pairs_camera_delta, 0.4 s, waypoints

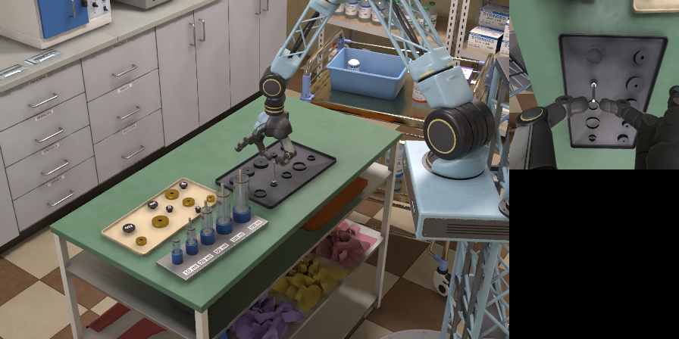R 61 -29 2298, 0 85 53, -76 -34 55, 17, tips 0 -21 158, 30 124 157, 0 19 160, -30 125 157. Camera 1300, 0 -85 -53

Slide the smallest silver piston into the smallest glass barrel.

position x=+0 y=+4 z=+3 rotation rx=+0.1 ry=+0.0 rz=+0.1 grip=-1 thumb thumb_x=+0 thumb_y=+1 thumb_z=+0 index index_x=+0 index_y=-1 index_z=+1 middle middle_x=+0 middle_y=+0 middle_z=+0 ring ring_x=+0 ring_y=+0 ring_z=+0
